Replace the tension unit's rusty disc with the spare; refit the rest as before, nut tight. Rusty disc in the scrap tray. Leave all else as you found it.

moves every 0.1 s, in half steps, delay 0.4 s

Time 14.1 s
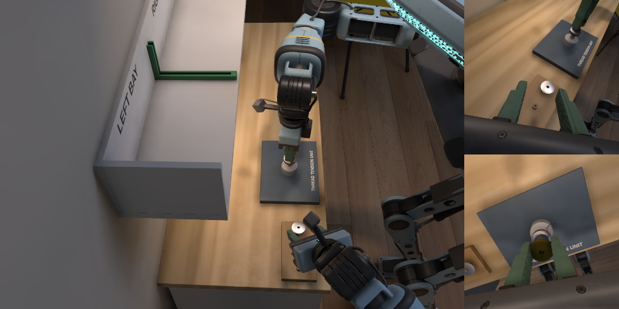C552 R524734432499600499512501599027e548686505 L526728374474562574594500533042e596724290

R503500503502386498500
R503500503502386498500
R503500503502386498500
R503500503502386498500
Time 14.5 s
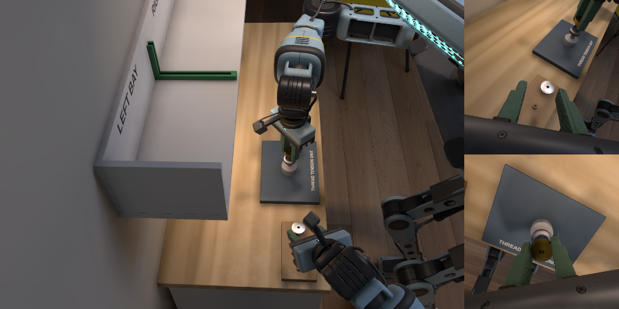C552 R524734432499600499434500575027e548687505 L526728374474562574594500533042e596724290

R503500503504386499500e499496496
R502500502504386499500
R502500502502386498500
R502500502502386498500
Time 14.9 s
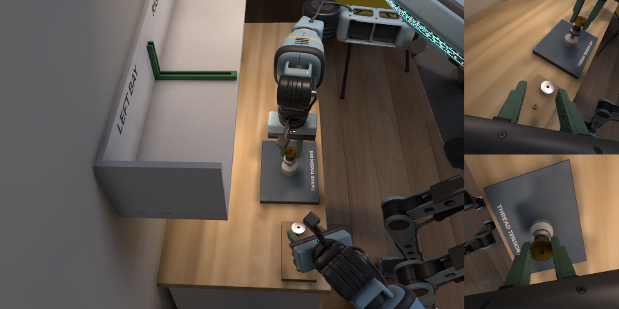C552 R524734432500600499400500502027e548688505 L526728374474562574594500533042e596724290

R502500502502386498500
R502500502502386498500
R502500502502388498500
R502500500502388498500
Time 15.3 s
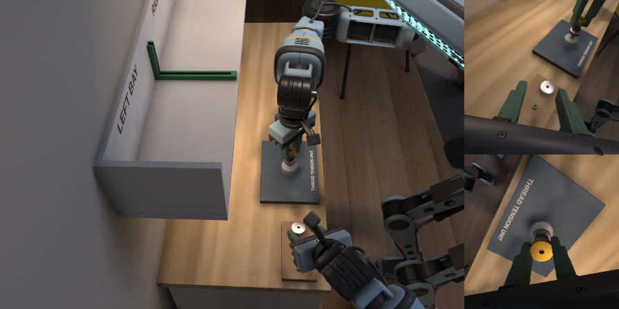C552 R524734432499600499432499427027e548689505 L526728374474562574594500533042e596724290

R502500500502388498500e500494498
R502500500502388498500
R502500500504396499500
R502500500504434499500
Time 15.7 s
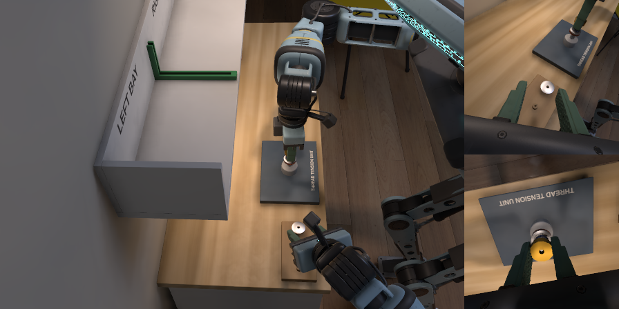C552 R524734432499600499509499400027e548690505 L526728374474562574594500533042e596724290

R502500500502476500500
hold
R502500500502500500500
R502500500502500500510
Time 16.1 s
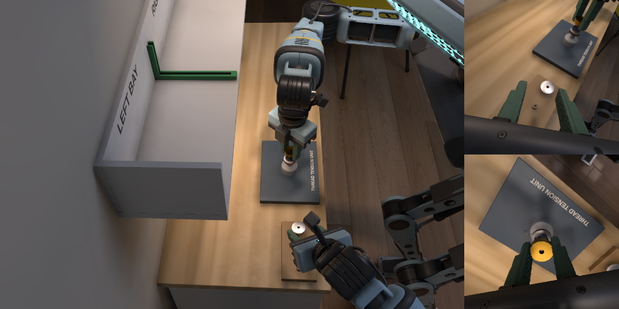C552 R524734432500600499576500435027e548690505 L526729374474562574594500533042e597723290

hold
hold
R500498500
R500498500500508500500
R500500500500546500500
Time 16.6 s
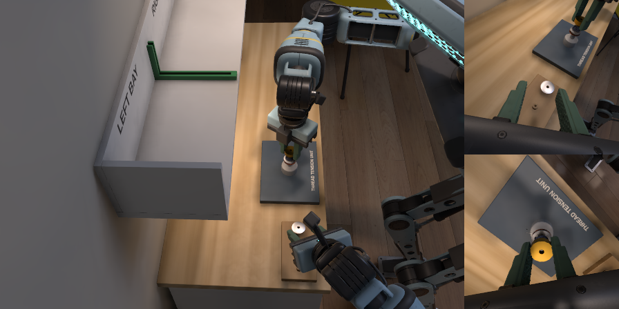C552 R524734432500600500579500439032e547690505 L526728374474562574594500533042e597724290

R500500500500588500500
R500500500500608502500
R500500500500612502500
R500500500500612502500
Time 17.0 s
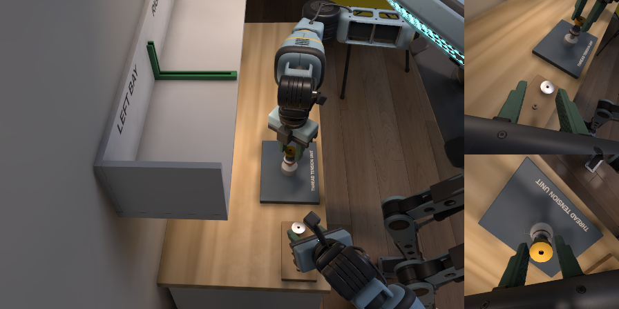C552 R525734432500600500578500437037e547689505 L526728374474562574594500533042e597724290

R500500500500612500500e500492500
R500500500500612500500
R500500500500614502500
R500500500500614502500
